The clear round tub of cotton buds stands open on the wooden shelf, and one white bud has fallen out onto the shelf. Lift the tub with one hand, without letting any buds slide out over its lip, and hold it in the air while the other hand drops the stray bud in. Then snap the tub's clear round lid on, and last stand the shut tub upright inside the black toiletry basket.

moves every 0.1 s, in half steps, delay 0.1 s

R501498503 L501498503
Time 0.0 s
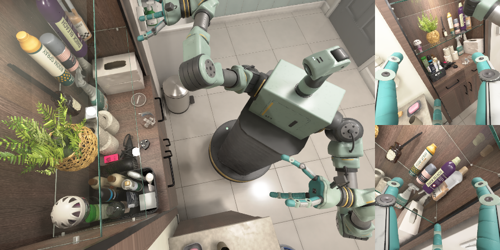C570 R457628397401507486484475596142t500418647i571541647m429541647e509625337 L574659259402507519518482597142t500582647i571459647m429459647e661714227

hold
hold
hold
R504498501
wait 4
R501498503502500501500t500501500i499500500m501500500 Lt500499500i499501500m501501500
R499498496516506504500t500509500i492496500m508496500 Lt500491500i492505500m508505500
R498498489534512506500t500512500i490494500m510494500 Lt500488500i490506500m510506500
R494496481556520510500t500511500i491494500m509494500 L502498501t500489500i490505500m510505500
R490494480570524512500t500508499i491495499m509495499 Lt500492500i491505500m509505500
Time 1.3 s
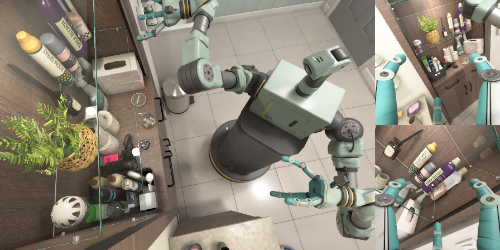C570 R457628396401506491490462592128t500428647i562536647m438536647e505633331 L574659259402507519518482597128t500572647i562464647m438464647e661714227

R488492485577528515500t500506500i491495500m509495500 Lt500494500i490505500m510505500
R489490490579530516500t500505500i491495500m509495500 Lt500495500i490506500m510506500
R489490494579530516500t500506500i490494500m510494500 Lt500495500i491506500m509506500
R489490494580528514500t500507500i490494500m510494500 Lt500493500i490506500m510506500
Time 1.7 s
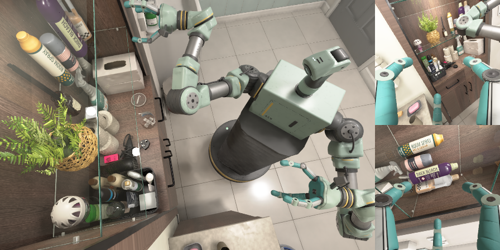C570 R454627393401497511509422562107t500436647i552530647m448530647e493657325 L574659259402507519518481597106t500564647i551470647m449470647e661714227

R489492494580530514500t500508500i490494500m510494500 Lt500492500i490506500m510506500
R490494492581530512500t500508500i490494499m510494499 Lt500492500i490506500m510506500
R490498492579532510500t500508500i490494495m510494495 Lt500492500i490506500m510506500
R490500492578534509500t500508500i490494491m510494491 Lt500492500i489506500m511506500
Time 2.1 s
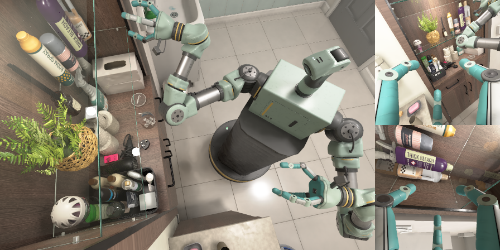C570 R452625392405480524523403511082t500445647i540523646m460523646e484685332 L574659259402507519518482597082t500555647i540477647m460477647e661714227

R493504491576536508500t500508500i490494488m510494488 Lt500491500i489506500m511506500
R495506490575538510500t500511495i496498494m504498494 Lt500489500i489506500m511506500
R498506489574538512500t500512492i497498495m503498495 Lt500488500i489506500m511506500
R503506486574538514500t500512489 Lt500488500i489506500m511506500
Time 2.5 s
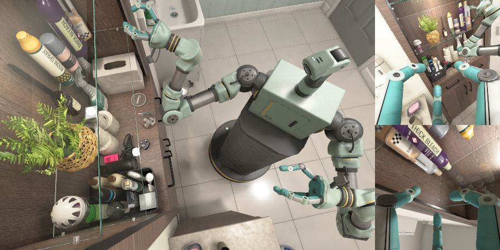C570 R450626390414461531524413457058t500457644i529517636m471517636e482712345 L574659259402507519518482597056t500543647i528484647m472484647e661714227

R509508482575540516500t500510493i496498497m504498497 L501500504497500501500t500487500i489506500m511506500
R514510479574542520500t500512498i487492493m513492493 L497502508496502501500t500487499i495503499m505503499
R521512476573542522500t500499501i500500499m500500499 L491506514494504500500t500487499i495503499m505503499
R525514473572540524500t500499497i502501500m498501500 L485508518492504499500t500490499i499501499m501501499
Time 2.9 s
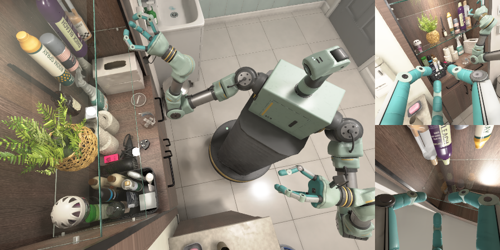C570 R451627387425440529516441421043t500470636i525514632m475514632e485730358 L574659260402507520518483597031t500529647i518490647m482490647e661715227

R528520470571540526500t500496497i507504503m493504503 L479514522487504500500t500493497i488507495m512507495
R531526468571542526500e563576627 L476516525485506501500t500498500i499501500m501501500
R532534469571544526500t500499499e568556646 L473520528482508502500t500497499i496502498m504502498
R532538469571544526500e571540640 L471520532480508501500t500486494i485508490m515508490
